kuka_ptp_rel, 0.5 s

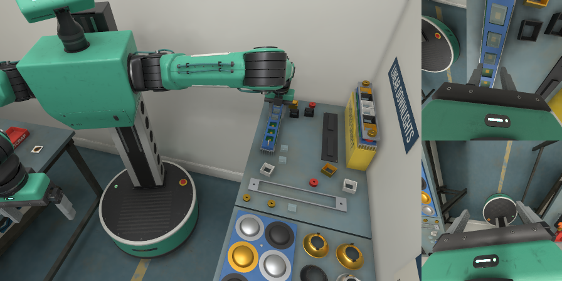R joints 109 11 -90 82 -72 96 -108, 576 39 1115, 0 0 -100, 0 -100 0, 110. L joints 119 47 94 115 -98 -59 1, 11 694 867, 1 1 -100, 33 94 1, 41. Torso joints 585. Base. Camera 880 430 1633, -69 -2 -72, 3 100 -6

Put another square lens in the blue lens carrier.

R: PTP_REL {A1 0.12, A2 -0.07, A3 0.05, A4 0.05, A5 0.07, A6 0.07, A7 0.14}
L: PTP_REL {A1 -2.79, A2 -11.44, A3 7.31, A4 -0.90, A5 -2.30, A6 1.71, A7 17.76}
